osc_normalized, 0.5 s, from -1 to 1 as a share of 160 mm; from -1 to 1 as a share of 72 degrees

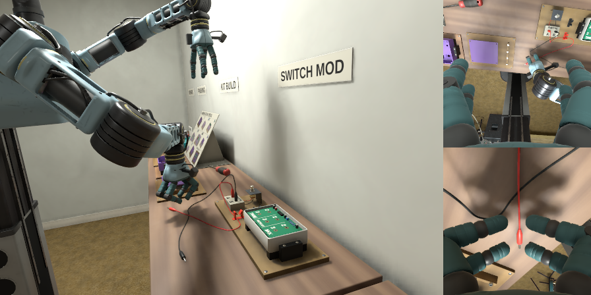R 371 -101 36, 0 0 -100, -88 -47 0, 17, tips 19 -17 109, 19 16 109, -19 17 109, -19 -17 109. L 519 -4 436, 0 0 -100, 0 -100 0, 112, tips 19 66 131, 19 -66 131, -19 -66 131, -19 66 131. Base. Camera 235 -852 361, 35 91 -21, 92 -37 -7

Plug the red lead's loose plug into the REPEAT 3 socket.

[-0.019, -0.025, -0.125, 0.001, 0.002, -0.031, 0.76, 0.000, 0.009, -0.008, 0.000, -0.014, -0.007, 0.000, -0.007, -0.007, 0.000, 0.014, -0.007, 0.000, 0.000, 0.000, 0.000, 0.000, 0.000, -1.00, 0.000, 0.000, 0.000, 0.000, 0.000, 0.000, 0.000, 0.000, 0.000, 0.000, 0.000, 0.000, 0.000, 0.000, 0.000]
